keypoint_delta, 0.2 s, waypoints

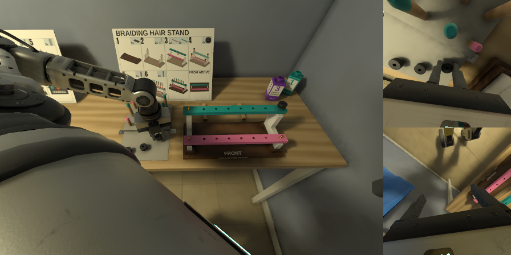R 303 200 17, 0 100 0, -80 0 60, 110. L -127 462 312, 0 100 0, 96 0 28, 26. Base. Head 37 53. Camera 491, 0 79 61, 100 0 0

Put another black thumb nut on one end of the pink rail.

R500500500 L504460500476500493524500507 B500500500 E499499
